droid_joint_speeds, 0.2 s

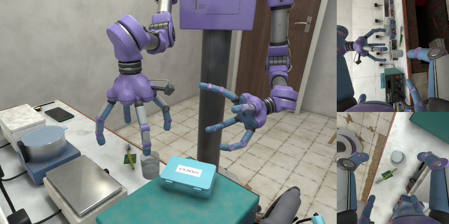R joints 50 -13 50 36 -124 99, 738 -112 889, 2 1 -100, 68 -74 1, 176, tips 0 -97 179, 99 0 179, 0 99 179, -99 0 179. L joints -7 8 98 101 -60 -19, 588 98 870, 61 -77 -17, -64 -35 -68, 186, tips 0 65 176, 140 0 160, 0 -140 160, -74 0 179. Camera 1251 175 1231, -85 -31 -43, -33 94 -2

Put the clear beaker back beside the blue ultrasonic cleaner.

[-0.27, -0.03, 0.45, -0.07, 0.21, -0.70, 0.17, 0.000, 0.016, 0.001, -0.047, 0.000, 0.003, 0.000, -0.049, 0.003, 0.044, 0.000, 0.003, 0.00, 0.00, 0.00, 0.00, 0.00, 0.00, 0.05, 0.000, 0.000, 0.000, 0.000, 0.000, 0.000, 0.000, 0.000, 0.000, 0.000, 0.000, 0.000]
